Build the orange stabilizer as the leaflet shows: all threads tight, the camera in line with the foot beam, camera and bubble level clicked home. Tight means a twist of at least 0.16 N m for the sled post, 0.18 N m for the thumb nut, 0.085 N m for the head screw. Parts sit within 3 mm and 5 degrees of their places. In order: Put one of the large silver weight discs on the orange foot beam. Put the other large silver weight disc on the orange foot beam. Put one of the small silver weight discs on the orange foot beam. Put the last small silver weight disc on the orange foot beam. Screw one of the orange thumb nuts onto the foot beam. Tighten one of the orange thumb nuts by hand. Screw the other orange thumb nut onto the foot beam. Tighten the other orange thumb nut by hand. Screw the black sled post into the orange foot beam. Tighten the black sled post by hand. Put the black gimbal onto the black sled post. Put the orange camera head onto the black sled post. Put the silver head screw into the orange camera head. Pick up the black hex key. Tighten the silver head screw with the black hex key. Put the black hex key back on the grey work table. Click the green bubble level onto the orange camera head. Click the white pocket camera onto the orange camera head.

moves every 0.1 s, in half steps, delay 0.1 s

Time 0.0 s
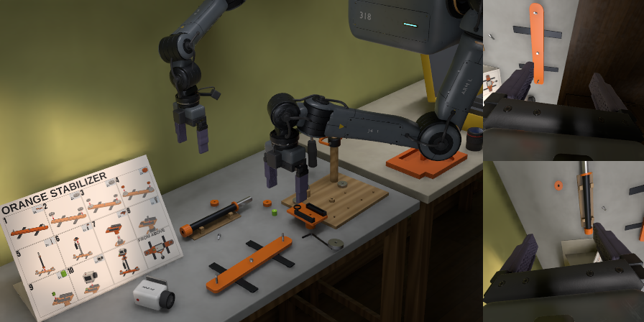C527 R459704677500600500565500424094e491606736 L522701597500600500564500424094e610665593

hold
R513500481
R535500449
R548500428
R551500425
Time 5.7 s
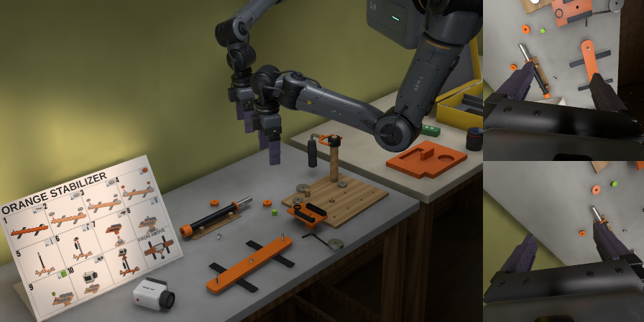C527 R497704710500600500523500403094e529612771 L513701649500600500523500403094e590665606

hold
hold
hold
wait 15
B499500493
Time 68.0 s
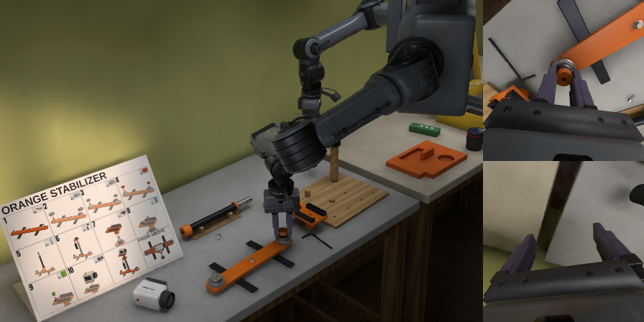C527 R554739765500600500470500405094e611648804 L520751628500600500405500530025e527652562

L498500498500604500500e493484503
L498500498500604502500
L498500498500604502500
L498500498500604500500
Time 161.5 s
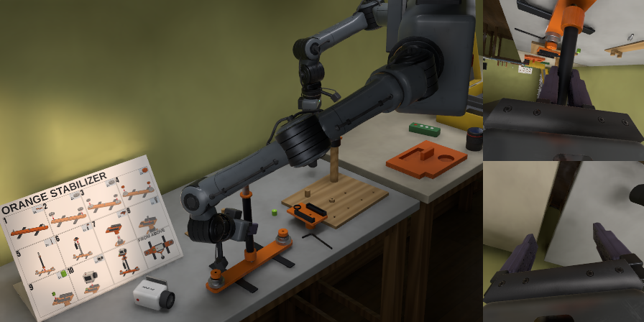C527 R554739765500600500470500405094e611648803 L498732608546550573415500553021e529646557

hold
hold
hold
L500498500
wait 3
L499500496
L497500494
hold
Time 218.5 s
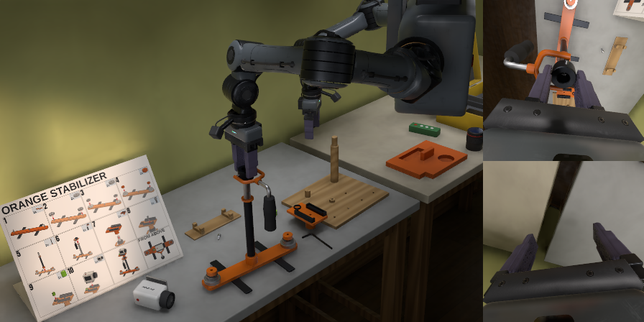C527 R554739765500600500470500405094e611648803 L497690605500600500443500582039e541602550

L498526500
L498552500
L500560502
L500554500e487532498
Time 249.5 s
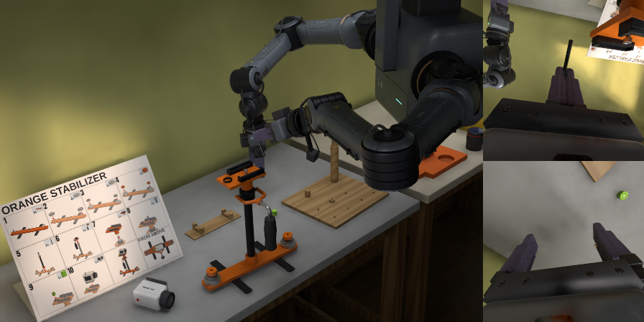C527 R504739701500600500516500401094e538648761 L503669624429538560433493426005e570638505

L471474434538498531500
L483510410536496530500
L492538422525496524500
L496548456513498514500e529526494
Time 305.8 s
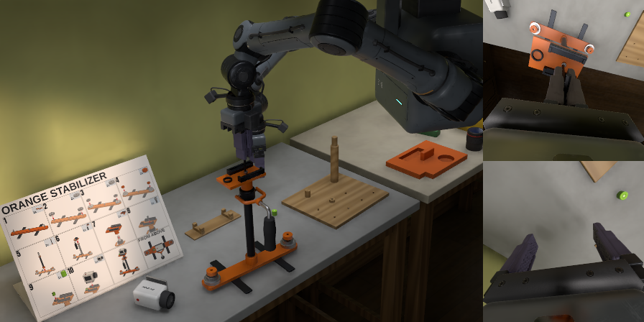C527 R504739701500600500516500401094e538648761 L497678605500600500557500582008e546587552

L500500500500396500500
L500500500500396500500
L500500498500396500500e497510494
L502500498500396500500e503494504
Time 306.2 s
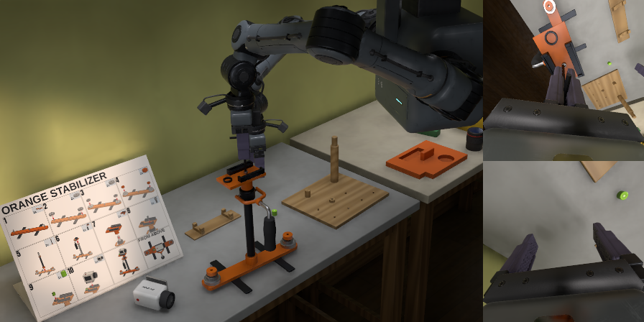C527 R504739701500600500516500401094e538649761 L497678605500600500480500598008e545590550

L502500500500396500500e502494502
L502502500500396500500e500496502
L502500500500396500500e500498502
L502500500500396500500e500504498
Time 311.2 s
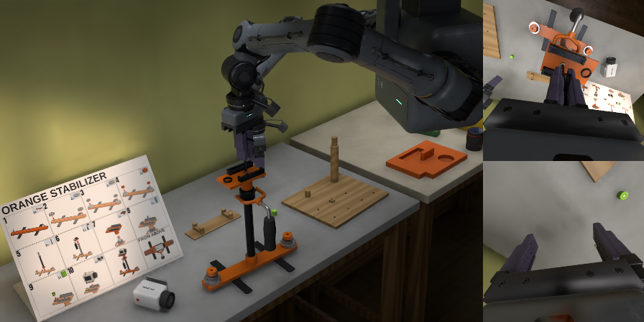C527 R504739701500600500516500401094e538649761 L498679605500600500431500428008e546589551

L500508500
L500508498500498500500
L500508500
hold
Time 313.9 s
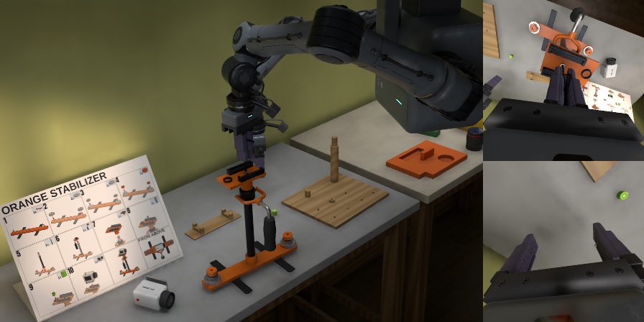C527 R504739701500600500516500401094e538649761 L497680605500600500431500427008e545589551

L500502500
hold
hold
L500502500500546500506e505488505
L498502500500590500500
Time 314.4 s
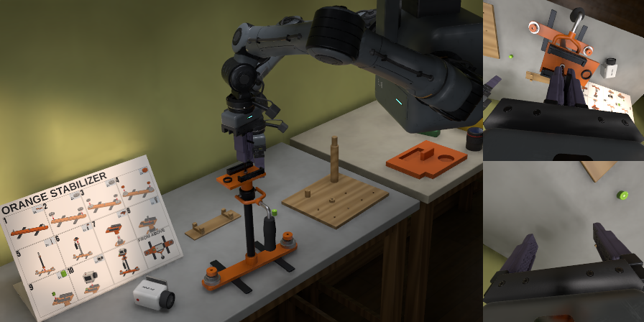C527 R504739701500600500516500401094e538648761 L497680605500600500421500438008e545588551

L498502500500604500500e509478515
L500502502500604500500
L500502502500604500500e511476516
L500502502500604500500
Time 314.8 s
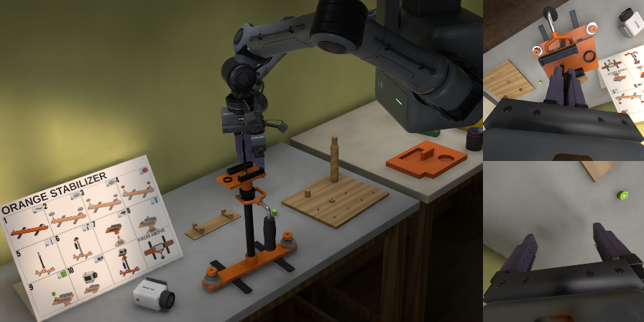C527 R504739701500600500516500401094e538648761 L497680605500600500403500524008e548583555

L500502502500604500500
L500502502500604500500e512476520
L500502502502604500500e508484513
L502502502500598500500e503496504
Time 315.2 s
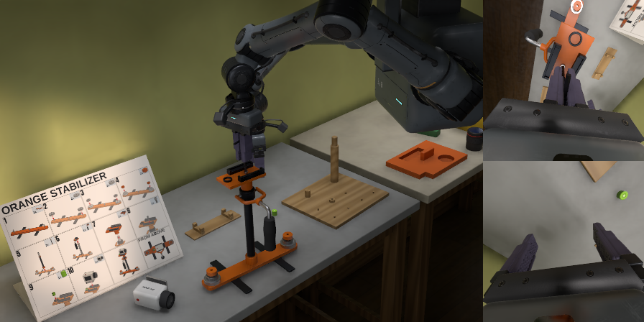C527 R504739701500600500516500401094e538648761 L497680605500600500442500581008e550579558

L502502502500560500500
hold
hold
hold
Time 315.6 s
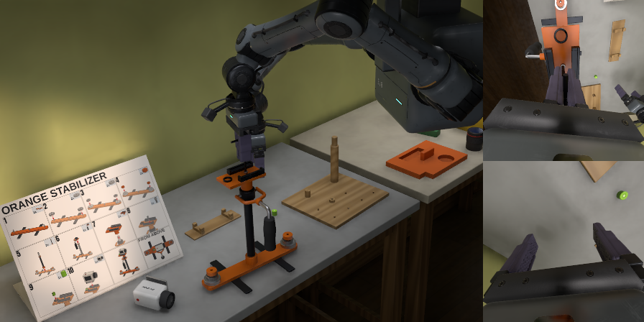C527 R504739701500600500516500401094e538648761 L497680605500600500465500594008e550579558

L500502500500536500500e497504496
L502502502500564500500
L502502502500544500500
L500502500500516500500
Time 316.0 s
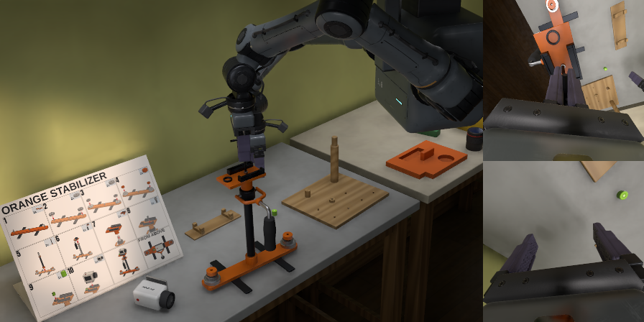C527 R504739701500600500516500401094e538648761 L497680605500600500494500600009e550578558

L500502500
hold
L502502502500506498500
L502502502500536498500e498504500
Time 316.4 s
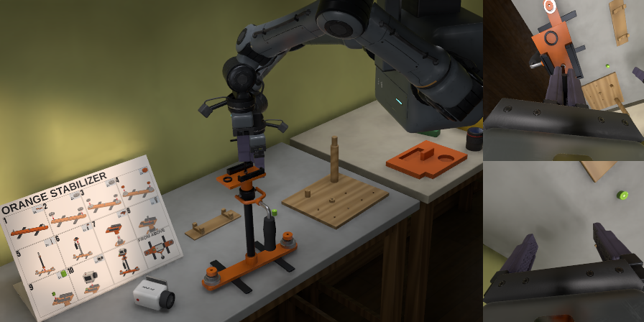C527 R504739701500600500516500401094e538648761 L497680605500600501497499600009e550578558

L502502502500560500500e495506497
L500502502500544500500
L500502502498516500506
L500502502498504500500
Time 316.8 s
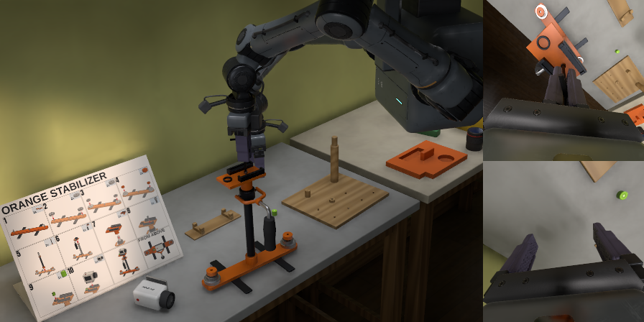C527 R504739701500600500516500401094e538648761 L497680605500600501526499597010e550579558

hold
hold
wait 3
L500502500500462498500
L500502500500430498500
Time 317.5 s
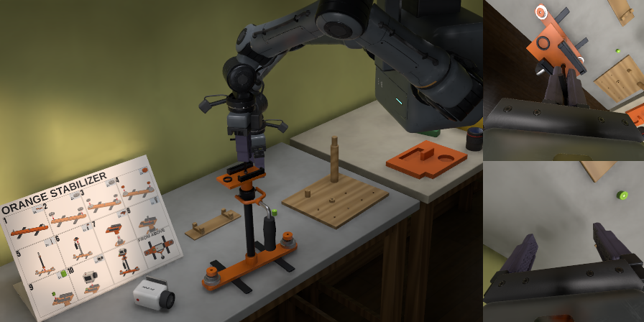C527 R504739701500600500516500401094e538648761 L497680605500600501523500597010e550580557

L498502500498448500506
L500502500498480500506
hold
hold
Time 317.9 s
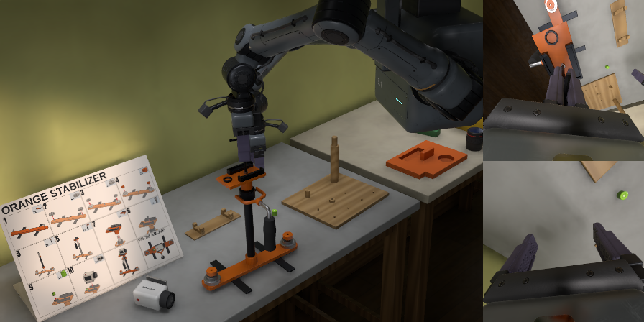C527 R504739701500600500516500401094e538648761 L497680605500600500492500600008e549581557

L500502500500500500506
hold
hold
L500502500500500500521
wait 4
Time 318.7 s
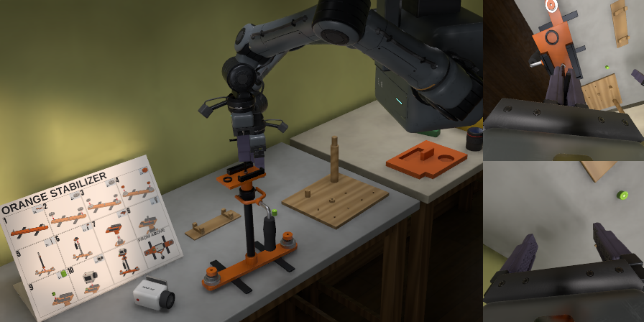C527 R504739701500600500516500401094e538648761 L497680605500600500492500600021e548581557

hold
hold
hold
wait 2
L500462500
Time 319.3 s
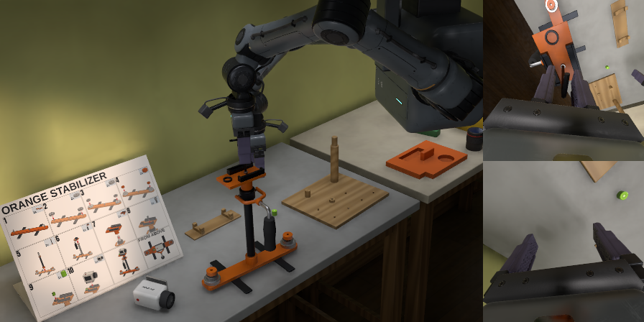C527 R504739701500600500516500401094e538648761 L497680605500600500492500600029e548581557

L500426500502498500506
L500416498506494501500
L501426496510490500500
L502442487524476500500
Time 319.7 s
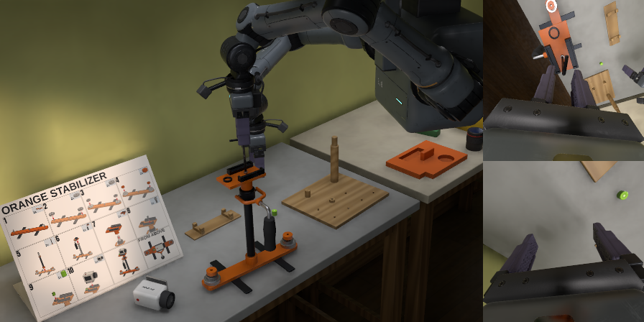C527 R504739701500600500516500401094e538648761 L497663605500600504488496599035e555575554

L501458484538462497500
L503472481543458492500
L503482485544460488500e529552403
L502494487544462484500
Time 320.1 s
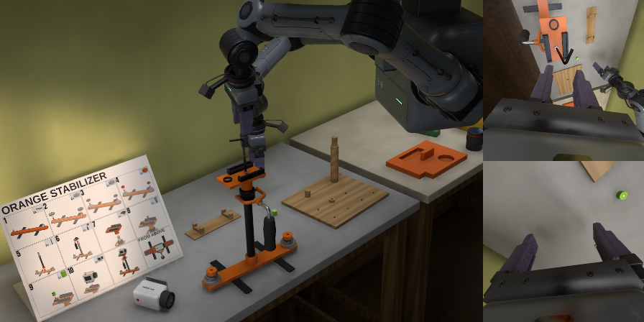C527 R504739701500600500516500401094e538648761 L498656601499594535458468585035e561584531

L502504489545464479500
L502512491545464477500
L500516492545464477500
L501522494545466477500
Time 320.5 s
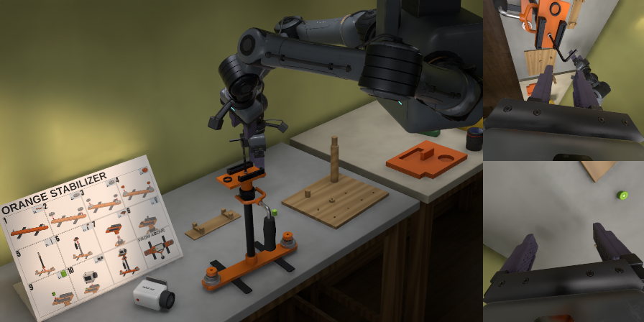C527 R504739701500600500516500401094e538648761 L498658599500577564431453555035e566602514

L500526492544468475500
L499528492546468473500
L499530494546470473500
L501532494547474469500
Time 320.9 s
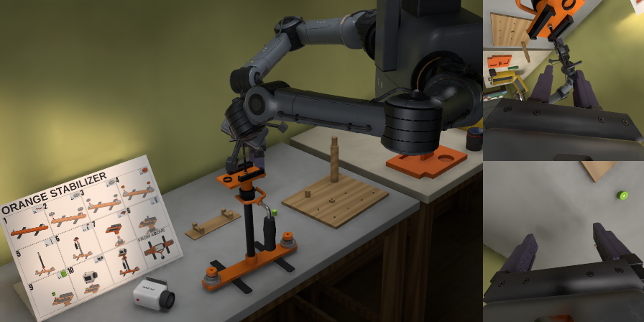C527 R504739701500600500516500401094e538648761 L498665598494548588410459516035e574621503

L500532492547480467500e527568483
L500532490546486465500
L500530490548488463500
L500532490550492460500
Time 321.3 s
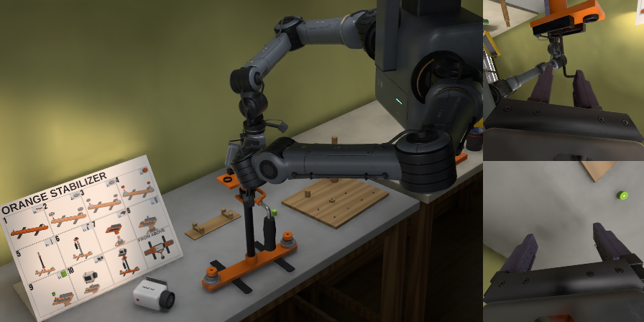C527 R504739701500600500516500401094e538648761 L498671596493520598402481497035e578637500

L502530489546494465500
L501518494527498479500
L500506498509500492500
hold
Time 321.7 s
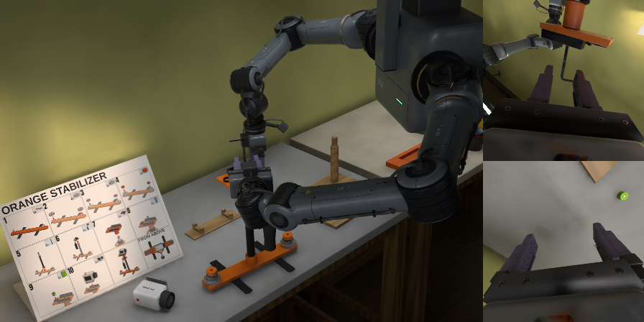C527 R504739701500600500516500401094e538648761 L498675594492500600400500492035e580647501

hold
hold
hold
hold
L500498502
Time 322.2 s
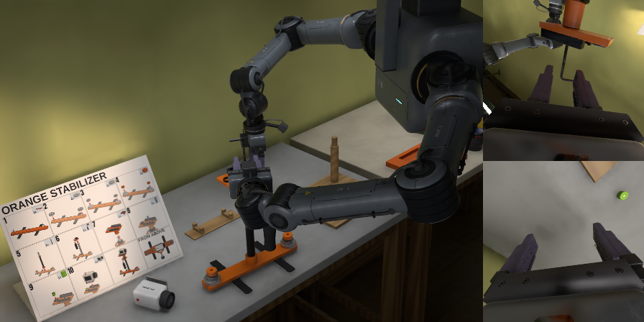C527 R504739701500600500516500401094e538648761 L498675594492500600400500492035e580647501

hold
hold
hold
L499500527500492500500
L497500551500484500500
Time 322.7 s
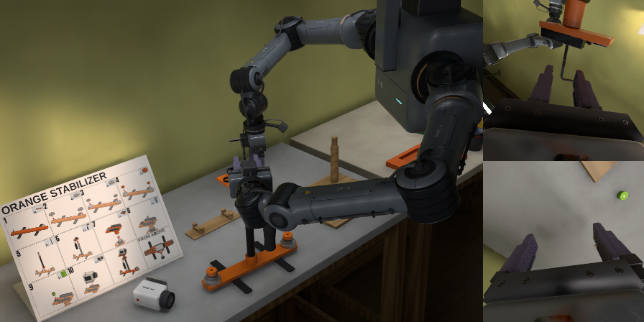C527 R504739701500600500516500401094e538648761 L498675595491500600400500491035e580648501

L497500551500488500500
L495500538
L495500525
L497500519
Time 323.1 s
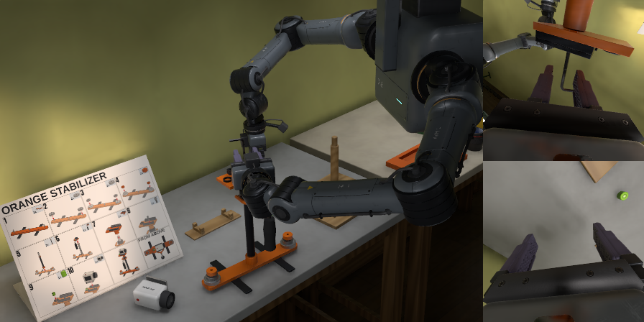C527 R504739701500600500516500401094e538648761 L497675605485500599401500485035e578650503

hold
hold
L500500498500500500495
hold
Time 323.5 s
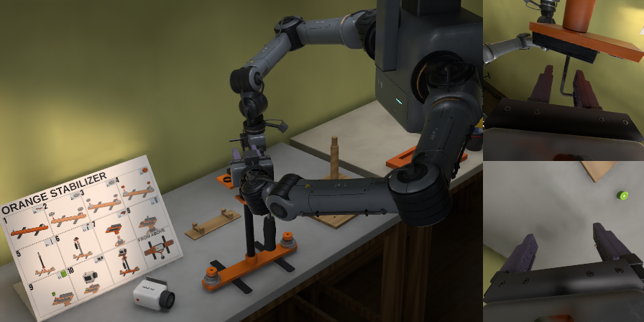C527 R504739701500600500516500401094e538648761 L497675607485500599401500485035e577650503

hold
hold
hold
L500500500500500500495
hold
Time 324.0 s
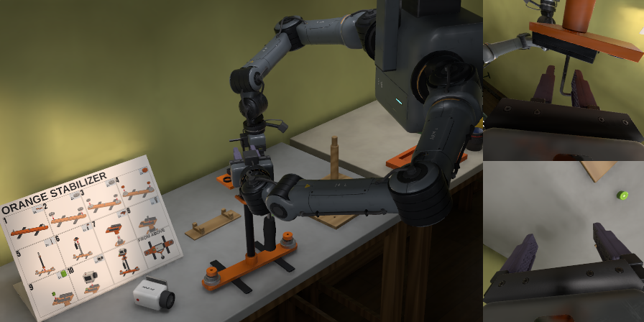C527 R504739701500600500516500401094e538648761 L497675607485500599401500485025e577650503

L500500500500500500495
hold
L500500500500500500495
hold
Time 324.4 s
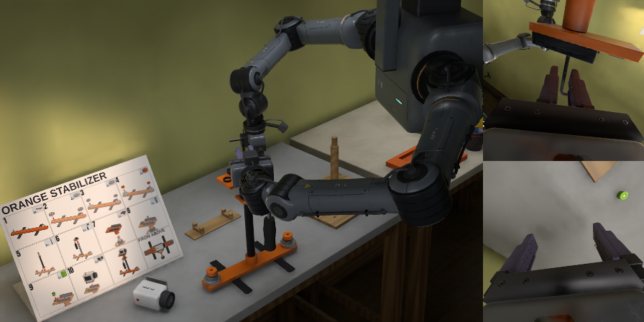C527 R504739701500600500516500401094e538648761 L497675607485500599401500485015e577650503

L500500500500500500495
hold
L500500500500500500497
hold
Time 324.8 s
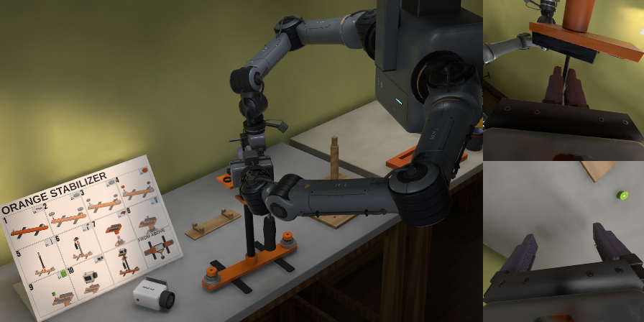C527 R504739701500600500516500401094e538648761 L497675607485500599401500485006e577650503

L500500500500500500497
hold
hold
L500500500500500500504
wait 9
L507478505498500498500e505480493
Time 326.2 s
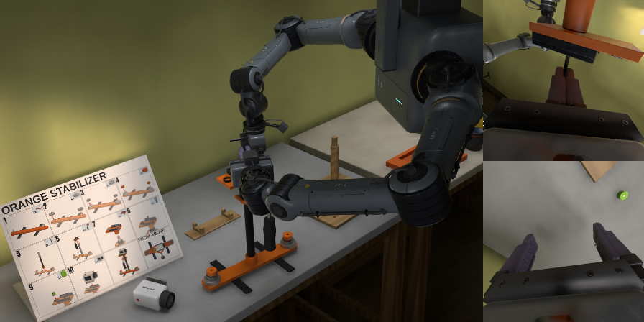C527 R504739701500600500516500401094e538648761 L497675607485500599401500485005e577650503

L519460513491500496500
L549474536476500490500
L578500557463498485500
L585524561456496480500
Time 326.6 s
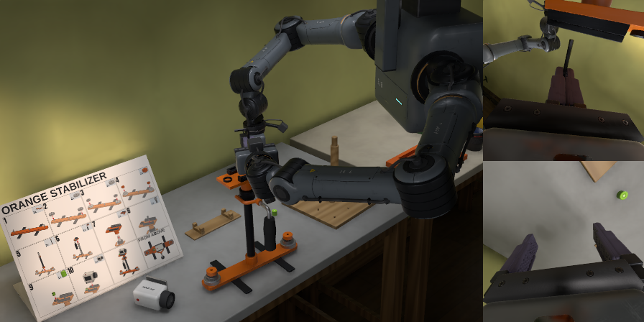C527 R504739701500600500516500401094e538648761 L505670613484514598401504484005e580642500

L579540552454496480500
L567558544454498480500
L557578534454496480500e446478524
L548596526454494482500e431482535
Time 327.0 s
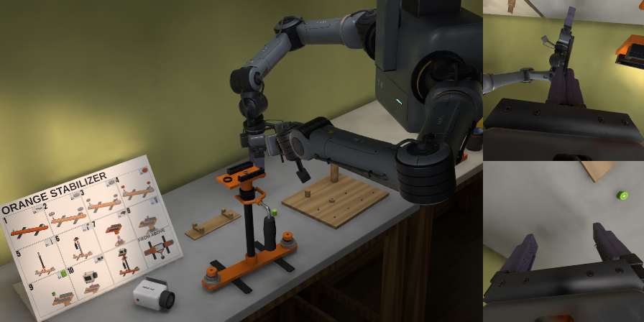C527 R504739701500600500516500401094e538648761 L522681624486549586403512478005e573636503

L538606519454494484500e421490547
L536612518454492484500
L535612516454490484500
L535612516454490484500
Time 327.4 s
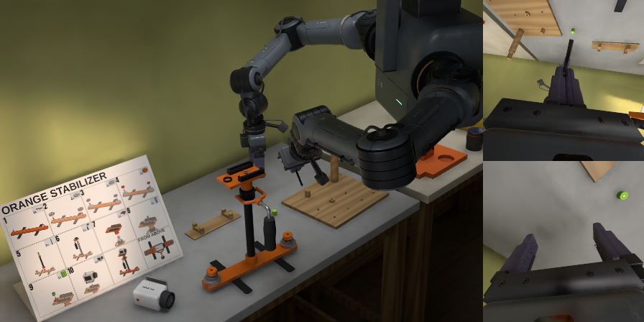C527 R504739701500600500516500401094e538649761 L531705628490577563406514468005e555636516

L533610514455490486500e406510609
L533610514455490488500
L535608514453490488500
L537608513453488488500
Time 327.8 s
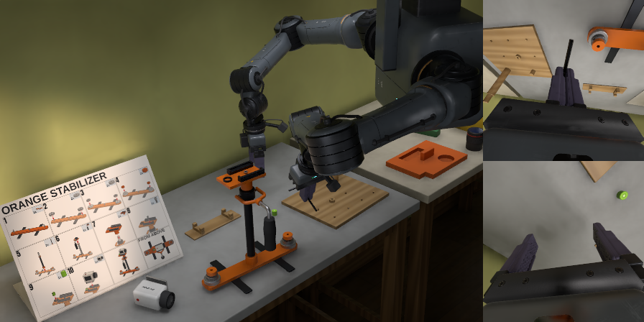C527 R504739701500600500516500401094e538648761 L538730631495595532411510456005e536642543

L535602512455488490500e456542647
L526588509466492494500
L515572505479494498500
L508540500489498498500
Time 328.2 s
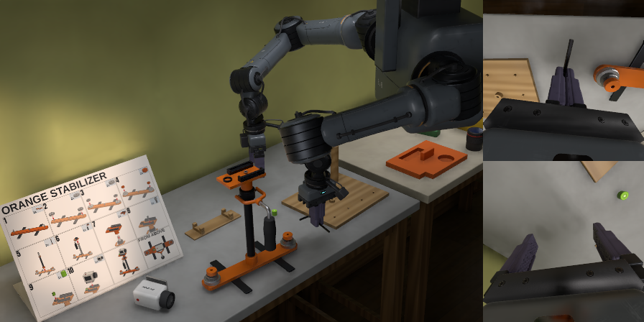C527 R504739701500600500516500401094e538649761 L545752633500600503415501448005e531652568

hold
L500500500
hold
L500502500
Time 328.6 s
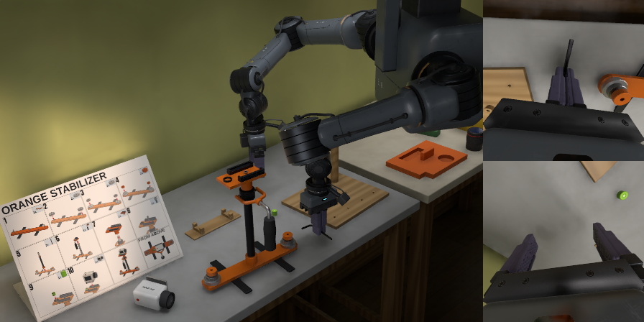C527 R504739701500600500516500401094e538649761 L545755633500600500415500448005e531653569

L500510500
L500520500
L502524500
L502524500
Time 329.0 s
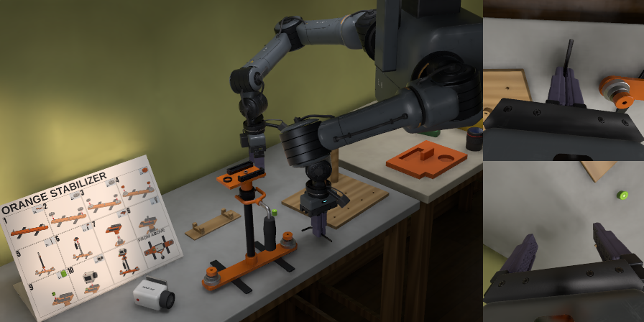C527 R504739701500600500516500401094e538649761 L546758633500600500415500448005e532655570

L500518500
L500512500
hold
hold
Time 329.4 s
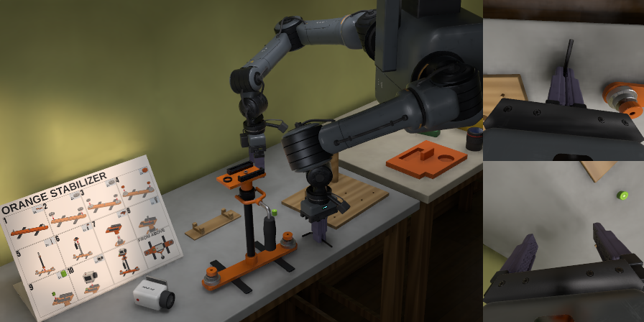C527 R504739701500600500516500401094e538649761 L546762633500600500415500448005e532657570

L500500500500498500513
hold
L500500500500500500500
hold
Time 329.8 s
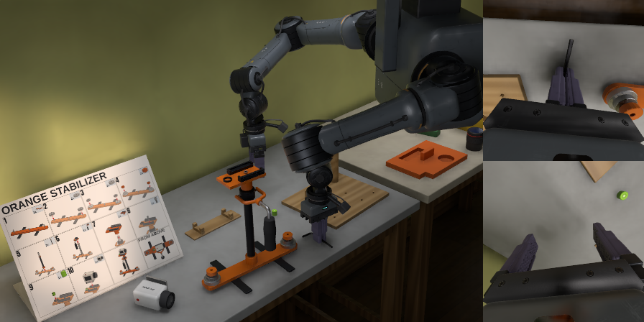C527 R504739701500600500516500401094e538649761 L546762633500600500415500447018e532657570

hold
hold
hold
hold
L500464500
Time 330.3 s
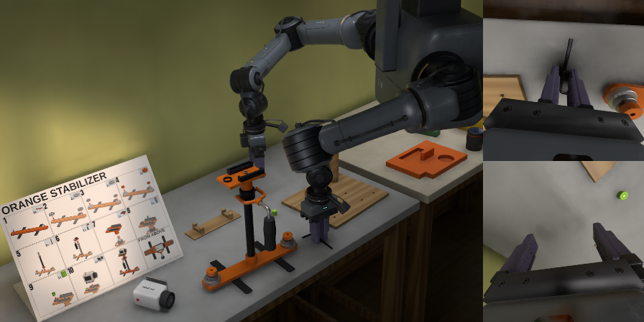C527 R504739701500600500516500401094e538649761 L546762633500600500415500447018e532657570

L500432500e488454492
L498452498
L500486500
hold
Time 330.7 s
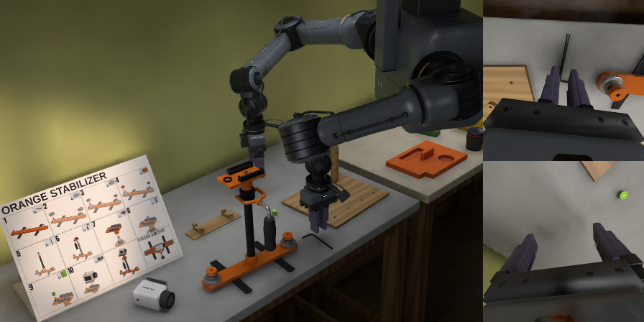C527 R504739701500600500516500401094e538649761 L545752633500600500415500447018e531651569

hold
B500500499
B500500491
B500499477
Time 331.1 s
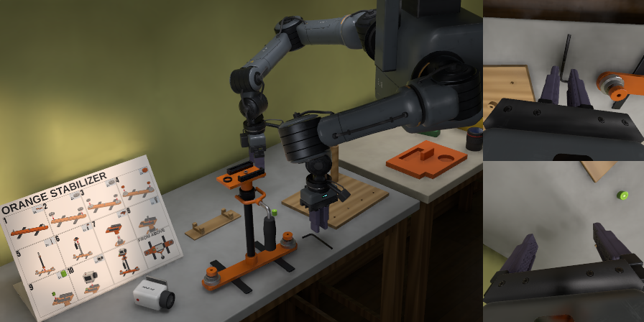C527 R505739702500600500515500401094e540649762 L545752634500600500415500448018e530651570

B501499461
B501498448
B502498438
B502498434
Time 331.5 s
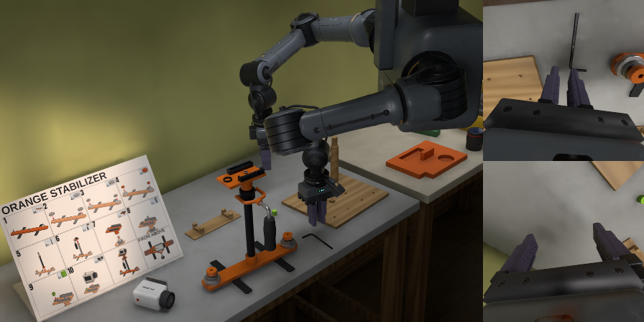C527 R515739719500600500499500400094e558649773 L545752645500600500408500462018e520651584

B501498434
B501499438
B501499446
B501499459
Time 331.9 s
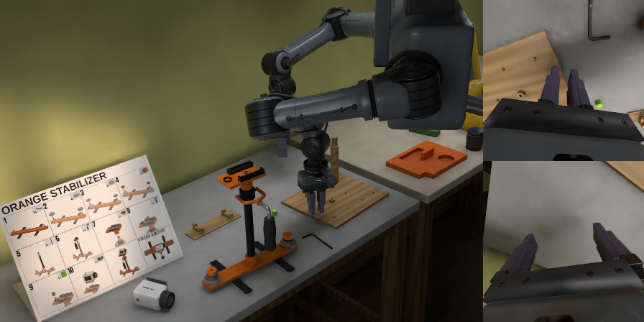C527 R532739737500600500480500402094e584649781 L547752659500600500402500480018e510651604

B501499474
hold
hold
hold
